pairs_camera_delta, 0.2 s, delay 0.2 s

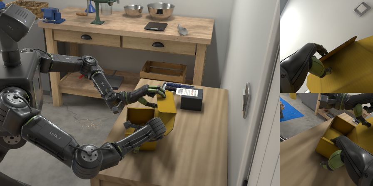R -20 229 1382, -30 81 50, -7 -54 84, 39, tips 15 20 124, 21 74 125, 4 75 125, -12 75 122, -28 78 109. L 91 37 1455, 91 41 7, -39 79 47, 42, tips 15 -22 124, 23 -80 124, 6 -79 124, -10 -41 64, -21 -39 58. Base. Camera 871, 3 -88 -47

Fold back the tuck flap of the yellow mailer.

R: position x=-2 y=+6 z=+2 rotation rx=-0.7 ry=-0.8 rz=+1.6 grip=+1 thumb thumb_x=+0 thumb_y=-1 thumb_z=-1 index index_x=+0 index_y=+0 index_z=+0 middle middle_x=+0 middle_y=+0 middle_z=+0 ring ring_x=+0 ring_y=+0 ring_z=+0 little little_x=+0 little_y=+0 little_z=+0 | L: position x=+1 y=+1 z=+1 rotation rx=+0.0 ry=-0.1 rz=+0.2 grip=-6 thumb thumb_x=+0 thumb_y=+0 thumb_z=+0 index index_x=+1 index_y=+7 index_z=+1 middle middle_x=+1 middle_y=+7 middle_z=+0 ring ring_x=+0 ring_y=+0 ring_z=+4 little little_x=+0 little_y=+0 little_z=+1 | base forward=+0 left=+0 turn_left=+0.0
